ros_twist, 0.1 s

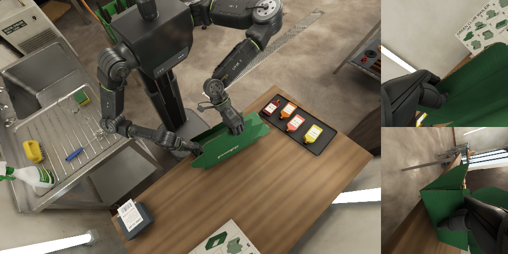R 433 -152 30, 60 -15 -79, 22 98 -2, 8, tips 15 36 106, 18 59 104, 3 53 104, -10 59 102, -23 61 92. L 507 -12 262, 18 0 -98, -98 4 -18, 0, tips 13 -44 99, 17 -54 104, 4 -56 105, -10 -59 102, -23 -63 92. Base. Camera 664 -282 945, -38 21 -90, 65 75 -10

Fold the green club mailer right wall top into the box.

right_twist: {linear: {x: 0.000, y: 0.002, z: -0.003}, angular: {x: -0.07, y: -0.10, z: -0.02}}
right_gripper: {position: 0.001}
right_thumb: {thumb_x: 0.000, thumb_y: 0.000, thumb_z: 0.000}
right_index: {index_x: 0.000, index_y: 0.000, index_z: 0.000}
right_middle: {middle_x: 0.000, middle_y: 0.000, middle_z: 0.000}
right_ring: {ring_x: 0.000, ring_y: 0.000, ring_z: 0.000}
right_little: {little_x: 0.000, little_y: 0.000, little_z: 0.000}
left_twist: {linear: {x: 0.000, y: 0.000, z: 0.000}, angular: {x: 0.00, y: 0.00, z: 0.00}}
left_gripper: {position: 0.000}
left_thumb: {thumb_x: 0.000, thumb_y: 0.000, thumb_z: 0.000}
left_index: {index_x: 0.000, index_y: 0.000, index_z: 0.000}
left_middle: {middle_x: 0.000, middle_y: 0.000, middle_z: 0.000}
left_ring: {ring_x: 0.000, ring_y: 0.000, ring_z: 0.000}
left_little: {little_x: 0.000, little_y: 0.000, little_z: 0.000}
cmd_vel: {linear: {x: 0.000, y: 0.000}, angular: {z: 0.00}}
